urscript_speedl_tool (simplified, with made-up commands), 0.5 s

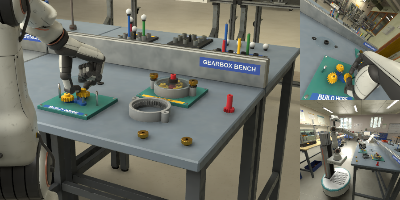R -199 480 1299, 4 100 5, 71 -7 70, 3, tips 24 49 155, 26 83 157, 9 64 89, -14 61 79, -31 60 72. Base. Camera 536, 0 36 93, 100 0 0

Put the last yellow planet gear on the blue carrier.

speedl(in_tool([-0.001, -0.002, 0.014, 0.00, 0.00, -0.02]), a=5)
rq_move(255)
set_thumb([0.002, 0.002, -0.001])
set_index([0.000, -0.001, -0.003])
set_middle([0.000, 0.000, 0.000])
set_ring([0.000, 0.000, 0.000])
set_little([0.000, 0.000, 0.000])
set_base([0.000, 0.000, 0.000])
